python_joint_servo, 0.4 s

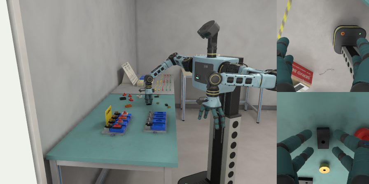R joints 62 105 -95 103 90 -57 102, 287 -544 27, 0 0 -100, -24 -97 0, 35, tips 19 -26 131, 19 26 131, -19 26 131, -19 -26 131. L joints 102 92 -97 119 -88 94 -63, 373 399 199, 0 0 -100, 0 -100 0, 112, tips 19 66 131, 19 -66 131, -19 -66 131, -19 66 131. Torso joints 768. Base. Camera 1077 1201 621, -36 -90 -25, -93 37 -3
right.servo_j([1.082, 1.829, -1.658, 1.805, 1.564, -0.997, 1.788])
right.gripper.move(0.035)
right.move_thumb(0.019, -0.026, 0.131)
right.move_index(0.019, 0.026, 0.131)
right.move_middle(-0.019, 0.026, 0.131)
right.move_ring(-0.019, -0.026, 0.131)
left.servo_j([1.778, 1.606, -1.697, 2.074, -1.538, 1.646, -1.100])
left.gripper.move(0.112)
left.move_thumb(0.019, 0.066, 0.131)
left.move_index(0.019, -0.066, 0.131)
left.move_middle(-0.019, -0.066, 0.131)
left.move_ring(-0.019, 0.066, 0.131)
torso.move(0.768)
base.move(0.000, 0.000, 0.000)

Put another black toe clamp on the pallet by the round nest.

right.servo_j([1.066, 1.806, -1.681, 1.786, 1.555, -0.956, 1.794])
right.move_middle(-0.019, 0.025, 0.131)
left.servo_j([1.778, 1.607, -1.696, 2.076, -1.538, 1.647, -1.099])
